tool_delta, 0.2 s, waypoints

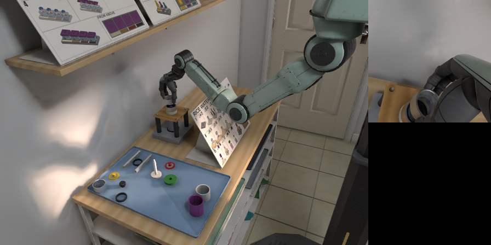R -115 654 1285, 0 100 -1, -60 1 80, 51, tips 20 20 148, 31 90 150, 8 90 150, -13 51 67. Base. Camera 877, -3 53 85, 100 6 0

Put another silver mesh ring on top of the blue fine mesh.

R501499500499500500485t501513498i499492499m500494499r500499501 B500500500
